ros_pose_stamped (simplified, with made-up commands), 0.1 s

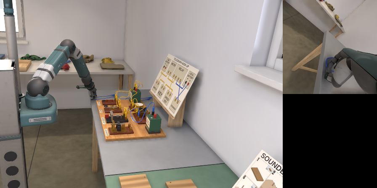R 481 468 -3, 12 -5 -99, 55 84 2, 0, tips 18 39 107, 19 51 108, 7 43 69. Base. Camera 38 -1443 755, 39 86 -33, 92 -39 7
pose: {position: {x: 0.4807, y: 0.4685, z: -0.0025}, orientation: {x: 0.286, y: 0.956, z: -0.007, w: 0.065}}
gripper: {position: 0.0000}
thumb: {thumb_x: 0.0178, thumb_y: 0.0388, thumb_z: 0.1068}
index: {index_x: 0.0191, index_y: 0.0513, index_z: 0.1077}
middle: {middle_x: 0.0066, middle_y: 0.0434, middle_z: 0.0689}
base: {forward: 0.0000, left: 0.0000, turn_left: 0.000}

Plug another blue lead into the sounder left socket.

pose: {position: {x: 0.4814, y: 0.4679, z: 0.0073}, orientation: {x: 0.287, y: 0.956, z: -0.007, w: 0.066}}
thumb: {thumb_x: 0.0179, thumb_y: 0.0458, thumb_z: 0.1028}
index: {index_x: 0.0206, index_y: 0.0457, index_z: 0.1045}
middle: {middle_x: 0.0066, middle_y: 0.0434, middle_z: 0.0659}
base: {forward: -0.0001, left: 0.0000, turn_left: 0.000}
